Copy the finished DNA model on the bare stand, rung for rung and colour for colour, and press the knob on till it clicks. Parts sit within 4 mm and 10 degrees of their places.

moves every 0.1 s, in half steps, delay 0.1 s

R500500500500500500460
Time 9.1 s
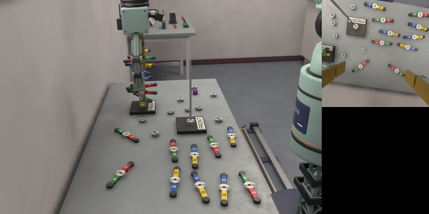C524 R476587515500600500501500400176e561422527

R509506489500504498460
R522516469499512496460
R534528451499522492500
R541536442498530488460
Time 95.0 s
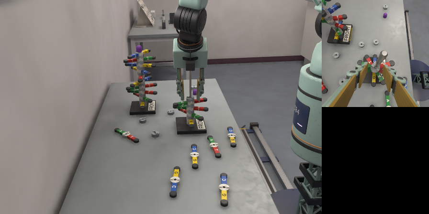C524 R522618551503592538600500491050e555427525

R542508438512520498500
R568522436514526496500
R585538444512528496500
R594548451511528494500
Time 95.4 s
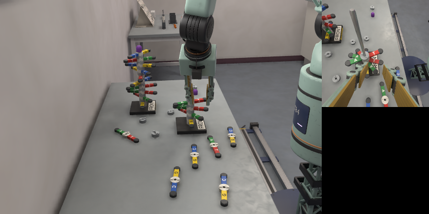C524 R533620538510588546597501476050e554430511

R598558463509526493500
R594564465505526493500
R585568473503522496500
R570566479501518496500
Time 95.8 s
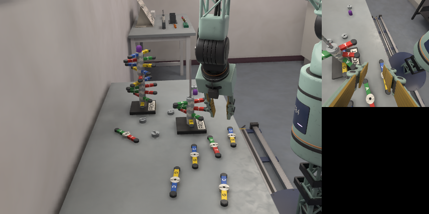C524 R552632530520585550592502460050e548441495

R545552486499512496500
R524532495497508496500
R510516499
hold
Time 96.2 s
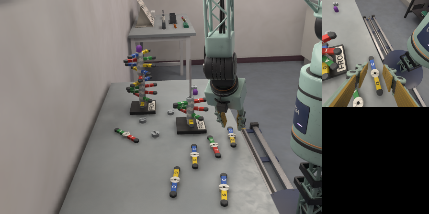C524 R560641527524583550589502454050e541452486

hold
hold
R500522500
R500542500
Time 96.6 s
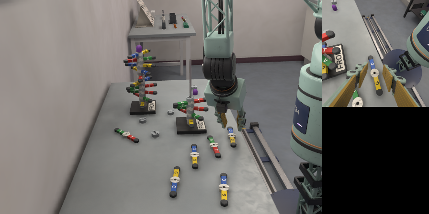C524 R560641527525584549588501453050e540452487

R500548500
R500532500
R500516500498500500500
hold
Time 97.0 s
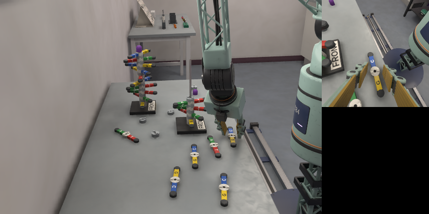C524 R560650527526583549588500453050e535461484

hold
hold
R500500500500500500470
hold
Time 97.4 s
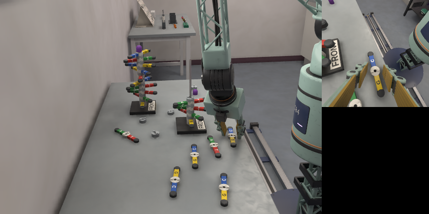C524 R560650528526584548588500453050e534461485

hold
hold
hold
R500502500
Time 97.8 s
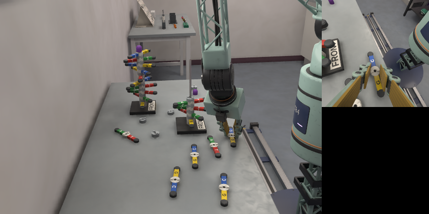C524 R560650528526584548588500453029e534461485

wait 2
R495478505500504500500
R487450510500506500500
R476418519498510500500
R469402524500514500500
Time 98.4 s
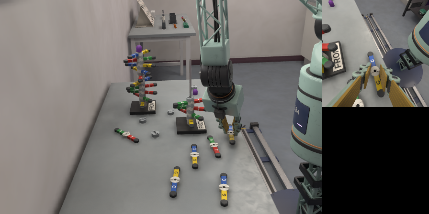C524 R559645528527584548587500451029e536456488

R467394529502518498500
R467392529504520497500
R468390531504520497500
R469390528504520499500
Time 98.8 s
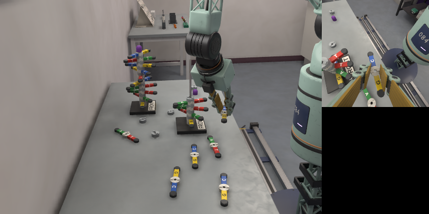C524 R552624534532585543581499441029e548437505

R469390528504518497500
R469390528504518497500
R464392531504520497500
R460396532504520497500
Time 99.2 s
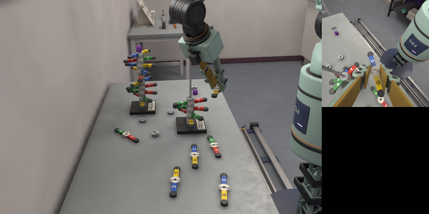C524 R546601539537585538572499431029e563422518

R450402535504520497500
R442410538504520497500
R429424542504520497500
R421442543503518496500
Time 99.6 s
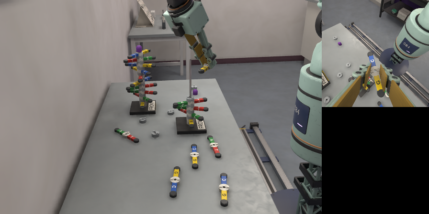C524 R536581546542585532561499421029e572415528

R432468535504514497500
R453492524504508497500
R477506511504502501500
R488508504
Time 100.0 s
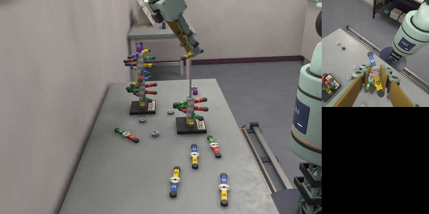C524 R523572553547584527552498414029e567418535

hold
R500502500
hold
hold
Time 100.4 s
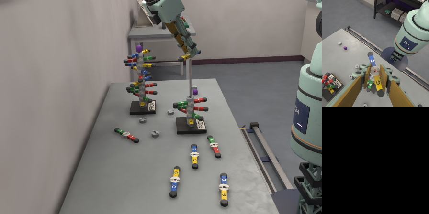C524 R522574554546584529552500415029e566419534

hold
R498504500
R498510500
R500512500
R500512500
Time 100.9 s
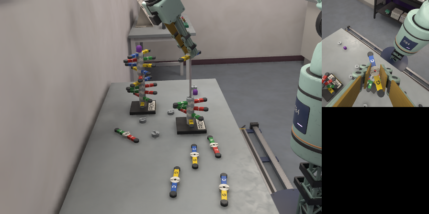C524 R522574554546584528552500415029e565419534

R500512500
R500512500
R500510500
hold
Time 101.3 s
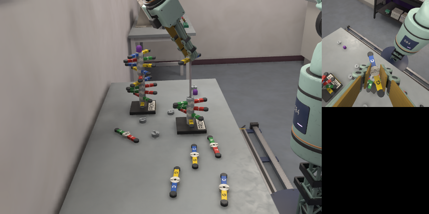C524 R522577554547584528552500415029e563420534

R500502500
hold
hold
R500530500
R500562500
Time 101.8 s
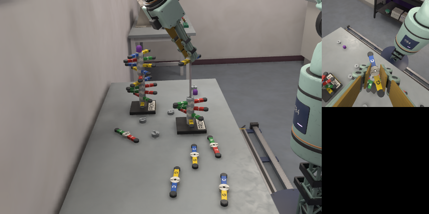C524 R522578554546584528552500415029e563420534

R498594500
R500606500
R500606500
R500596500498500502500
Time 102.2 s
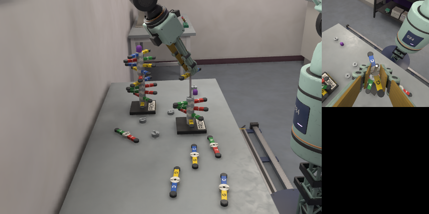C524 R522595554548583529552500414029e551429533

R500578500
R500566500
R500546500
R500530500
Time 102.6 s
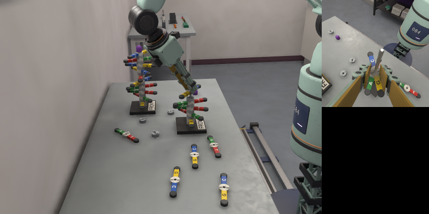C524 R522612554548583529552499414029e540440533

R500514500
hold
R500502500
hold
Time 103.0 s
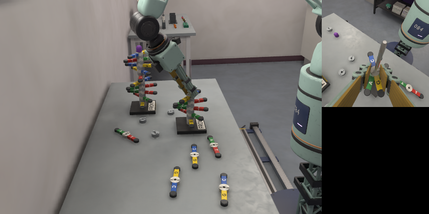C524 R522616554547583528552499414029e538442533

R500500500500500500500
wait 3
R500500500500500500521
hold
hold
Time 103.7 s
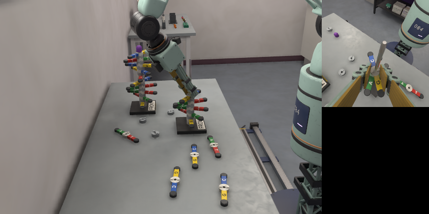C524 R522616554547583528552499415029e538442533

hold
hold
hold
R498498500
R487486494500498502500
